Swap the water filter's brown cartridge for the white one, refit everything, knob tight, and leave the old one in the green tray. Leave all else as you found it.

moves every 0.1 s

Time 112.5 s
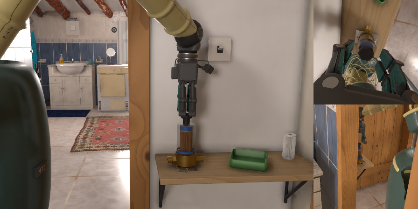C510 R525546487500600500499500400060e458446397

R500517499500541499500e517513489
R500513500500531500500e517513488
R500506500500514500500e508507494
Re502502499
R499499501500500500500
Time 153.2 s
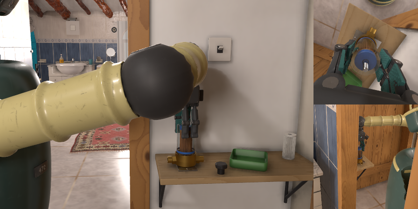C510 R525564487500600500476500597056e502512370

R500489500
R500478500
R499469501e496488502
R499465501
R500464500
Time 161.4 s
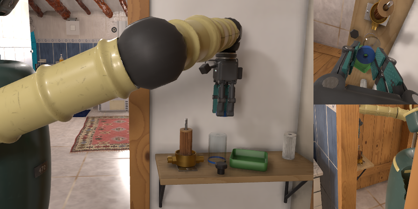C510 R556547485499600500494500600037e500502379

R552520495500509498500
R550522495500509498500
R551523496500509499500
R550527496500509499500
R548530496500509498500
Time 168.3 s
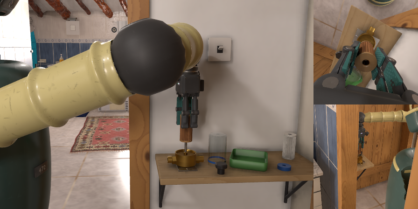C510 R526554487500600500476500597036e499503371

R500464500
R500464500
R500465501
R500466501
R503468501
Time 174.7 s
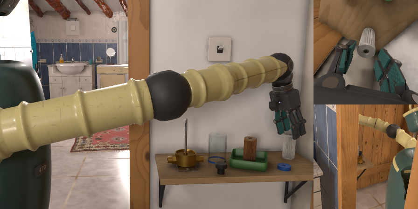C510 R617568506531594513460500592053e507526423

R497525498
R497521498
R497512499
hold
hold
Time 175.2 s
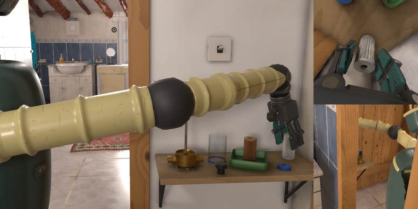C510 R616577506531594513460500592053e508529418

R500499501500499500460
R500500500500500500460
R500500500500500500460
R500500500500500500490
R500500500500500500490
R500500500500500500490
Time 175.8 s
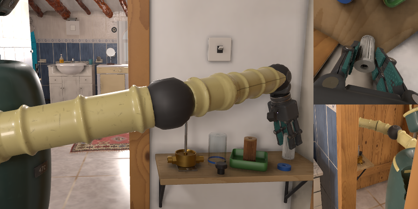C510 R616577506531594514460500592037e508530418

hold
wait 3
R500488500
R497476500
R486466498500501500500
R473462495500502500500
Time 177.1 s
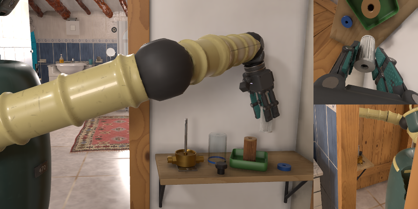C510 R590550500533594512465500594037e504508395

R449476490500503501500
R449478490500502501500
R448479490500502502500
R447480490500503502500
R447482489499503501500
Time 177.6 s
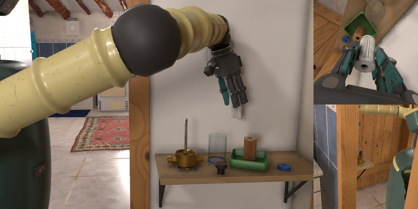C510 R562539495534594511470500595037e497496378

R446483489499503501500
R445484490500503501500
R446488490500503501500
R448492489
R457499491500502502500
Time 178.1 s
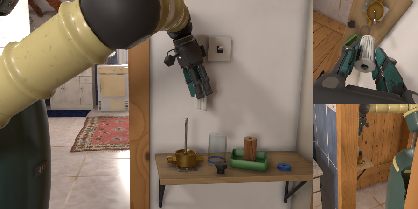C510 R533531489535593509475500597037e489485367

R470507494
R485515498
R495518500
R499515500
R500511500
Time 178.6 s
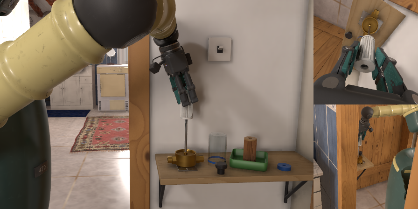C510 R525538487533594508476500597037e488485364

R500505500
hold
hold
R500510500
R500521500e506511500
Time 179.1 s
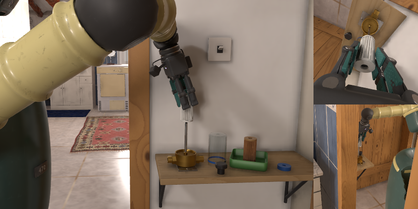C510 R525541487533594508476500597037e489487364

R500530500e508514500
R500533500e508514500
R499534500e508514500
R500533500e508515501
R500532500e507514501
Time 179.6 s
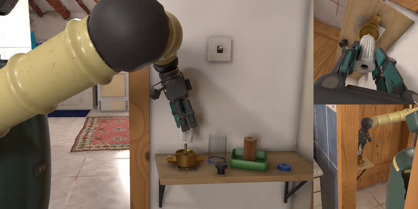C510 R525559487533594508476500597037e493494364

R500528500e506512501
R499520500e504508501
R499513500e503506501
R500506500e502504501
Re501502501
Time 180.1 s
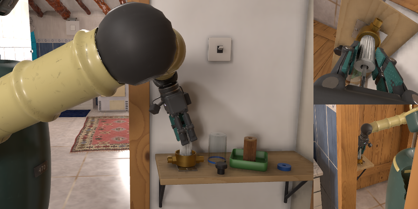C510 R525568487533594508476500597037e495498364

hold
hold
R500500500
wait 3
R500500500500500500516
hold
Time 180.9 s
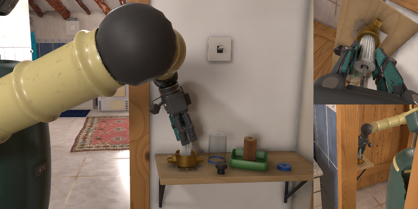C510 R525568487533594508476500597044e495499364

hold
hold
hold
hold
R500491501
R500481501
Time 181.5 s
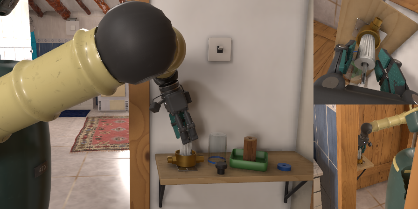C510 R525565487533594509476500597054e495498364

R500471500
R499466500
R500464500
R501465500
R504468500499501500500
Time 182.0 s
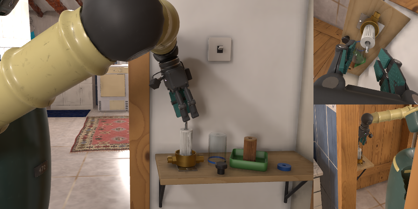C510 R525549487533594509476500597054e491490363

R510474499499503501500
R524483498499505503500e503501507
R540492497499506505500
R549501496499507506500
R551505496499508506500
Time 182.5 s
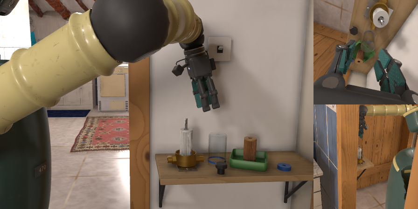C510 R544541485526597503487500599054e492490368

R551508496500509506500
R551512496500508506500
R551514496500508505500
R550517496499508505500
R548519496499508505500
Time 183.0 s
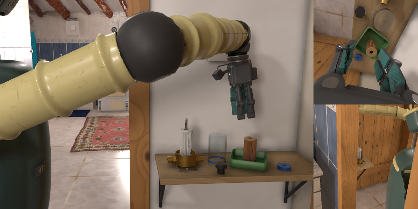C510 R571548483514599500502500600054e499499380

R548522496500508505500
R546526496501508504500
R544530497501509504500
R541534497500509504500
R537538497500508503500
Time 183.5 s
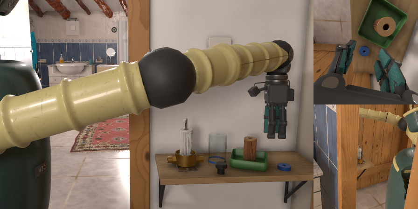C510 R595564481503600499518500598054e506514398

R529541498501508502500
R521542498500507501500
R512535500500505500500
R505525501500504500500
R501512500
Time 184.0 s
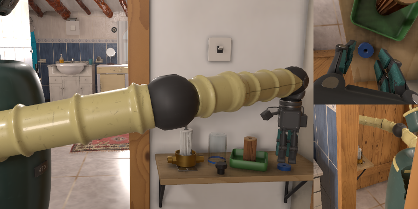C510 R603582481499600500528500596054e509527407

R500504500
hold
hold
R501506500
R501512500
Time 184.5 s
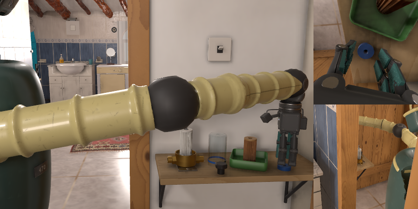C510 R603584481500600500528500596054e509528406

R500515500
R499512500
R499506500
R500502500
hold
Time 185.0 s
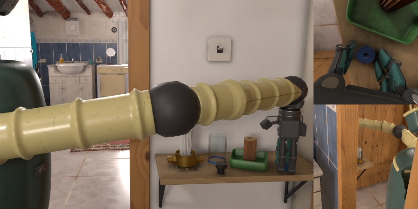C510 R603588481500600500528500596054e510530406

R500499500500500500460
R500499500500500500460
R500499500500500500460
R500500500500500500490
R500500500500500500490
R500500501500500500490
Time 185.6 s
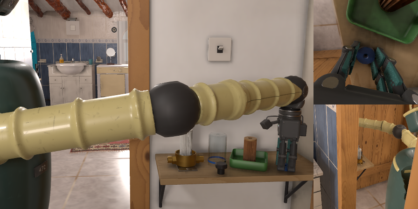C510 R603588481500600500528500596037e510530406

hold
R499500500
hold
hold
hold
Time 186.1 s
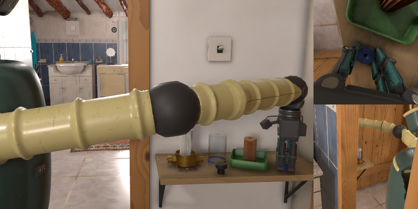C510 R603588481500600500528500596037e510530406

R500490500
R499478500
R494464501500497500500
R488456501500493500500
R479454502500492500500
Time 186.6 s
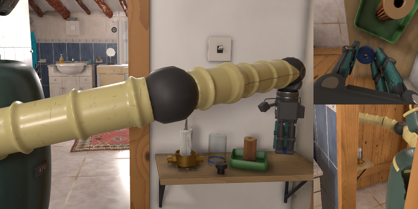C510 R600572481500600500522500598037e508523405

R469458502500492500500
R462465503500491500500
R458469504500491501500
R454474504500492502500
R452477505500492502500
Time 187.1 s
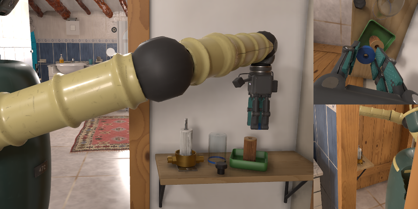C510 R577554483501600500506500600037e504509390

R451480505500491501500
R450483505500491501500
R449486505500492501500
R448488505500492502500
R448490505500492502500
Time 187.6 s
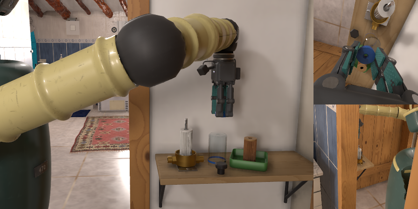C510 R550546485501600500490500599037e500501378

R448491505500491501500
R450493505500492501500
R454497505500493501500
R466502504500494502500
R479507502
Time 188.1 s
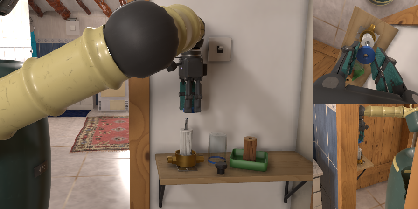C510 R527544487501600500477500597037e496497372

R491512501500499501500
R497514501
R500513500
R500510500
R500505500
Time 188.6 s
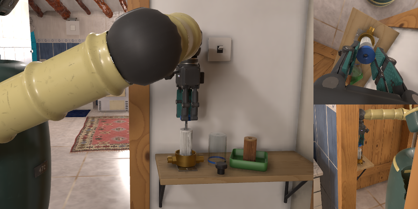C510 R526550487500600500477500597037e497499371

hold
hold
hold
R500506500
R500512500
R500515500
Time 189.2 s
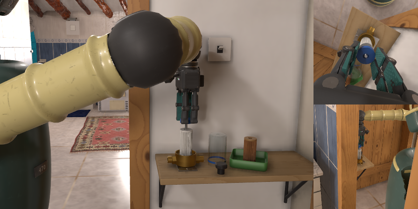C510 R525552487500600500477500597037e498501371

R500513500
R500511500
R500508500
hold
hold
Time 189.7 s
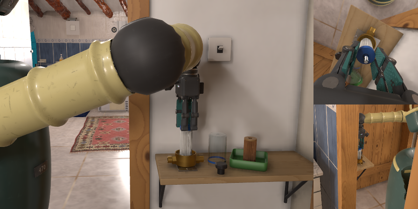C510 R525558487500600500477500597037e499503370

R500502500500500500517
hold
hold
hold
hold
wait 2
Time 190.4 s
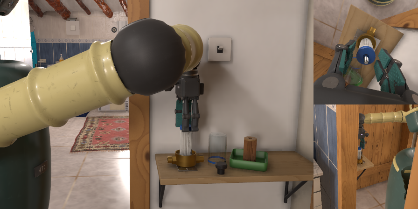C510 R526558487500600500477500597054e499503370

R500489501
R500478501
R500471500
R502471500
R511479501
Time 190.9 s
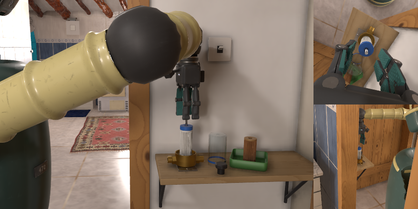C510 R526547487500600500477500597054e497498371

R523490503500500500520
R537504503
R544516504
R543525504
R537530503
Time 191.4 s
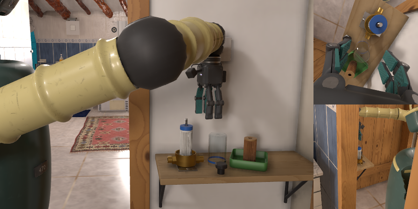C510 R545551489500600500476500597074e500503378

R524528502
R511522501
R502513500
R500504500
hold
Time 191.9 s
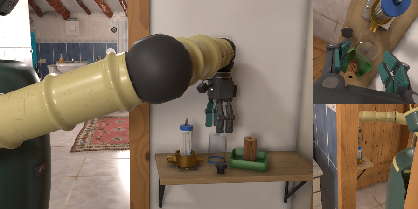C510 R551560489500600500477500597074e503508380

hold
R500508501
R501516501
R501522501
R500523501
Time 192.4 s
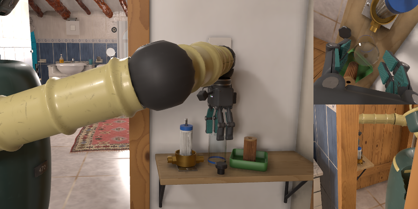C510 R552567490500600500477500597074e504511380

R499522500
R500517500
R500509500
hold
hold
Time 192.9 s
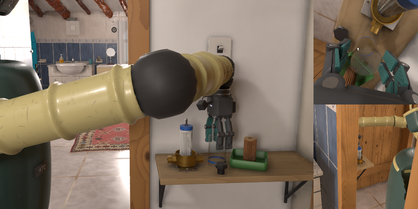C510 R552573490500600500477500597074e505514380

R500500500500500500460
R500500500500500500460
R500500500500500500460
R499500500500500500490
R500500500500500500490
R500500500500500500490
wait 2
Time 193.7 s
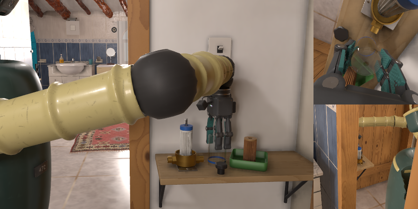C510 R552573490500600500477500597056e505514379

hold
hold
R500489501
R499477501
R498462500
R497452499
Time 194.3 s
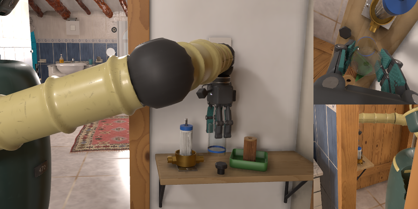C510 R551561490501600500477500597056e503510380

R494447499
R490448500
R485450499
R479451499
R470457497
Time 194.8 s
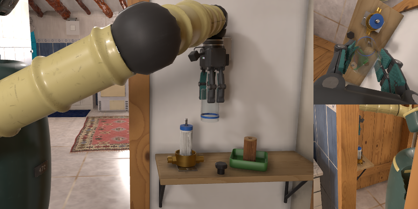C510 R543534489501600500477500597056e498496380

R462466497
R460484496
R463500497
R477513498
R491516499
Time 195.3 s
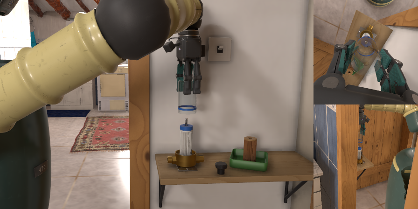C510 R526530487501600500477500597056e493490373

R499512500
hold
hold
hold
R500510500
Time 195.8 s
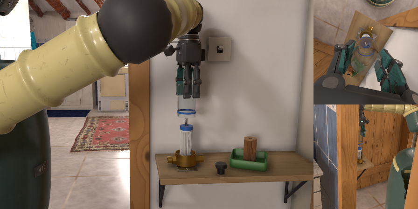C510 R526533487500600500477500597056e494491373

R500520500
R500528500
R500531500
R500533500
R500533500
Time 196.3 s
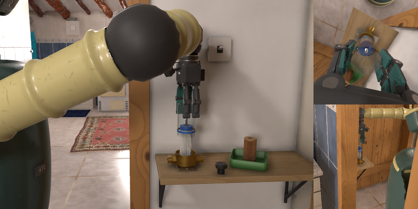C510 R526550487500600500477500597056e497498371

R500530500
R499526500
R500519500
R500513500
R499510500
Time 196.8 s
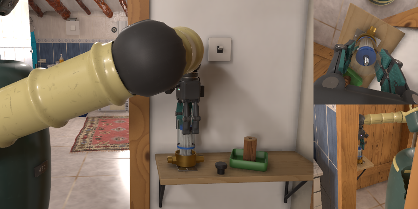C510 R526561487500600500477500597056e499504371

R499510500
R500510500
R500509500
R500505500
hold
hold
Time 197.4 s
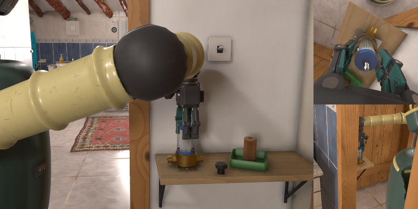C510 R526564487500600500477500597056e500505370

R500500500
hold
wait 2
R500500500500500500518
hold
hold
